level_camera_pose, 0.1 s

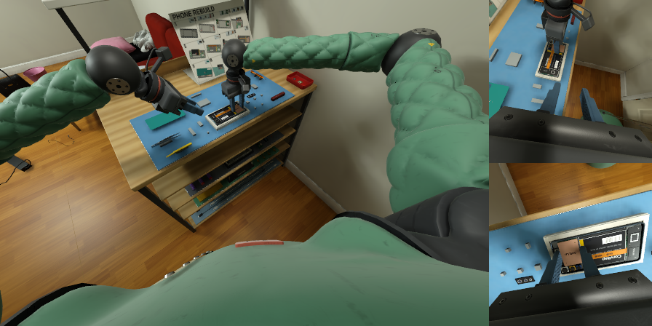R -30 464 605, 1 100 0, -79 1 -62, 35. L -152 329 425, 53 74 42, 62 0 -78, 38. Base. Camera 504, 0 83 55, 100 0 0
R492616401501600500421501438035 L462582356553574542562500422038 B500500500

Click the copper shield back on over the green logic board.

R493617401501600500421501438045
